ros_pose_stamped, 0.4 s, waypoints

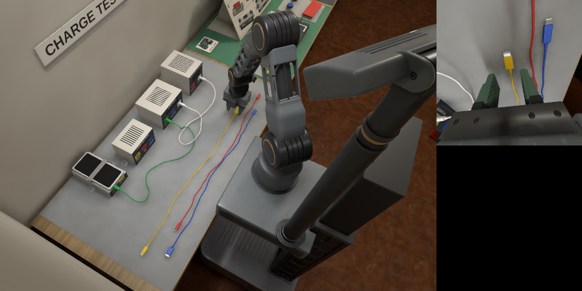R 318 -233 46, 0 0 -100, -100 0 0, 40. Base. Camera 41 520 1050, 22 -48 -85, -88 -47 4
pose: {position: {x: 0.3177, y: -0.2328, z: 0.0458}, orientation: {x: -0.708, y: 0.707, z: -0.002, w: 0.000}}
gripper: {position: 0.0404}
base: {forward: 0.0000, left: 0.0000, turn_left: 0.000}

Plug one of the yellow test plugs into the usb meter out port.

pose: {position: {x: 0.3152, y: -0.2323, z: 0.0112}, orientation: {x: -0.701, y: 0.713, z: -0.002, w: 0.001}}
gripper: {position: 0.0264}
base: {forward: -0.0001, left: 0.0000, turn_left: -0.001}
